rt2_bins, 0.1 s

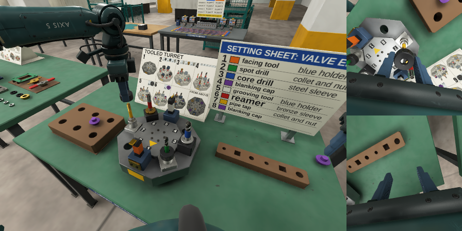R 352 -372 212, 0 0 -100, -54 -84 0, 54. L 519 206 243, 0 1 -100, 95 30 0, 41. Base. Head 6 40. Camera 114 8 506, 76 7 -64, 10 -100 0

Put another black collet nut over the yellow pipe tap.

0 128 128 128 128 128 128 129 128 128 124 128 128 128 182 128 128 128 128 128
